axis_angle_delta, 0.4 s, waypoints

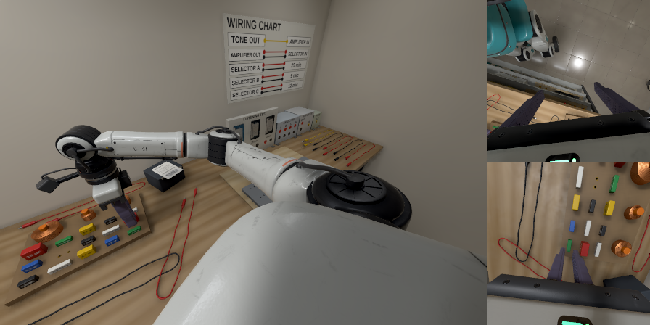R 549 -206 938, 1 0 -100, 89 -46 1, 20. L 270 330 1143, 0 0 -100, 0 100 0, 128. Base. Head -64 35. Camera 108 -79 1358, 36 -74 -57, -90 -44 0

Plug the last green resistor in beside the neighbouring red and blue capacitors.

right position: -4.1 -5.2 6.3; rotation: -0.93 0.33 0.14 0.2; gripper: 8.5
left position: 0.0 0.0 0.0
base: 0.0 0.0 0.0
head: 0.1 0.0
